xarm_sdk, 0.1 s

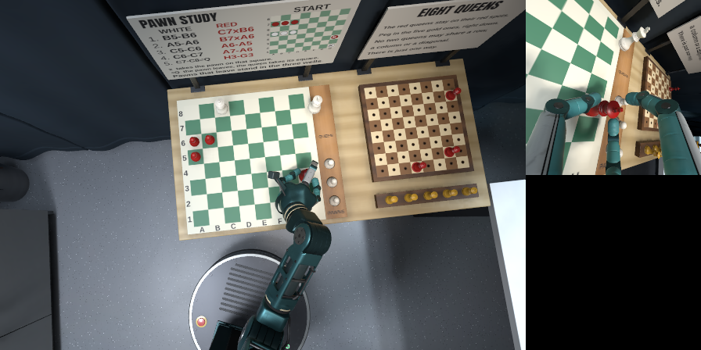R 568 -32 72, 74 -16 -65, 13 -92 37, 43, tips 0 -30 153, 26 15 153, -26 15 152. Base. Camera 419 56 1015, 12 3 -99, 26 -96 0
arm.set_servo_cartesian([567.8, -31.7, 71.6, 150.2, -41.3, 28.6])
arm.set_gripper_position(250)
arm.move_thumb(0.0, -29.9, 152.7)
arm.move_index(25.8, 14.9, 152.5)
arm.move_middle(-26.4, 15.3, 152.0)
base.move(0.0, 0.0, 0.0)

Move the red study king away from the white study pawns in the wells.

arm.set_servo_cartesian([569.2, -32.3, 68.9, 150.1, -41.3, 28.6])
arm.set_gripper_position(249)
arm.move_thumb(0.0, -30.0, 152.2)
arm.move_index(26.1, 15.0, 152.6)
arm.move_middle(-26.3, 15.6, 151.9)
